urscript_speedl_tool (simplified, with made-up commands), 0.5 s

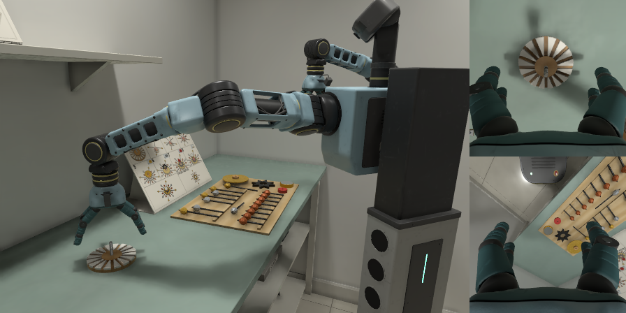R 284 127 1196, 0 100 0, -93 0 -36, 112, tips 19 -66 131, 19 66 131, -19 66 131, -19 -66 131. L -308 391 763, 1 100 1, 93 -1 36, 112, tips 19 76 125, 19 -76 125, -19 -76 125, -19 76 125. Base. Camera 464, 0 24 97, 100 -1 0

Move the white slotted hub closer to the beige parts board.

right: speedl(in_tool([0.000, 0.000, 0.000, 0.00, 0.00, 0.00]), a=5)
right: rq_move(0)
right: set_thumb([0.000, 0.000, 0.000])
right: set_index([0.000, 0.000, 0.000])
right: set_middle([0.000, 0.000, 0.000])
right: set_ring([0.000, 0.000, 0.000])
left: speedl(in_tool([-0.003, 0.002, 0.000, 0.00, 0.01, 0.00]), a=5)
left: rq_move(0)
left: set_thumb([0.000, 0.000, 0.000])
left: set_index([0.000, 0.000, 0.000])
left: set_middle([0.000, 0.000, 0.000])
left: set_ring([0.000, 0.000, 0.000])
set_base([0.000, 0.000, 0.000])
